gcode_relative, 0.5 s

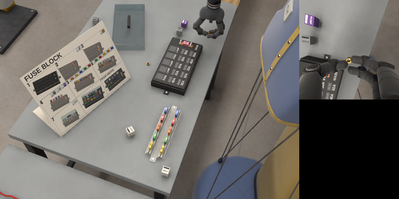R 303 -512 71, 0 0 -100, -100 8 0, 2, tips 0 -15 158, 15 13 160, -15 7 158. Base. Camera 462 737 1251, 6 -58 -81, -99 -10 0

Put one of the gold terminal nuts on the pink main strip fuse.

G91 G1 X55.4 Y48.7 Z9.7 A-0.2 B-0.1 C40.4 S0.0
